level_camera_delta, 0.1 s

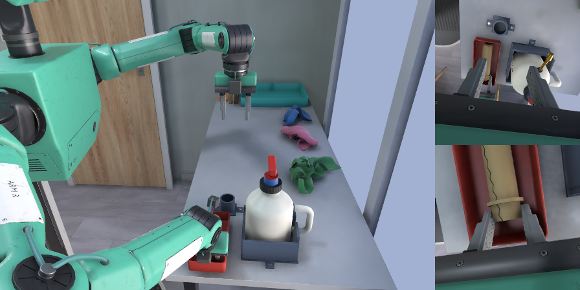R -44 650 581, 3 90 44, 100 1 -9, 36. L 41 344 809, -1 100 -1, 99 1 -10, 55. Base. Camera 685, -1 48 88, 100 3 0

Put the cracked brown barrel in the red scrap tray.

R499500500500500500513 L500500500 B500500500
